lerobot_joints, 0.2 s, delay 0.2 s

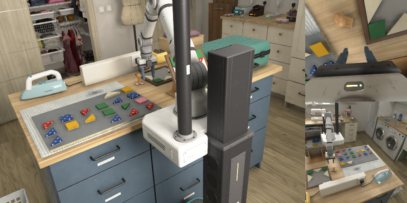R joints 12 39 100 0 41 0, 600 -115 67, 0 0 -100, -20 -98 0, 51. Torso joints 593. Base. Camera -760 692 683, 77 -46 -45, -55 -83 -8
{"j1.pos": 12.0, "j2.pos": 38.7, "j3.pos": 100.1, "j4.pos": -0.1, "j5.pos": 41.1, "j6.pos": -0.1, "grip.pos": 47, "t1.pos": 593.5, "forward.pos": 0.0, "left.pos": 0.0, "turn_left.pos": 0.0}

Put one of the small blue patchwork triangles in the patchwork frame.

{"j1.pos": -0.2, "j2.pos": 33.1, "j3.pos": 111.6, "j4.pos": -0.2, "j5.pos": 35.9, "j6.pos": 16.9, "grip.pos": 47, "t1.pos": 593.5, "forward.pos": -0.1, "left.pos": 0.0, "turn_left.pos": 0.0}
